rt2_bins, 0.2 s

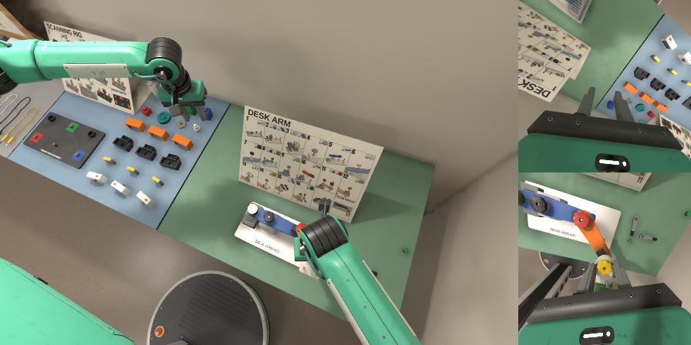R 421 -334 203, -1 0 -100, 42 -91 0, 33. L 624 115 321, 0 0 -100, -39 92 0, 37. Base. Camera 291 -330 968, 34 27 -90, 43 -90 -11

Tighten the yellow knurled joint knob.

0 128 128 128 128 128 128 166 128 128 128 128 128 128 170 128 128 128
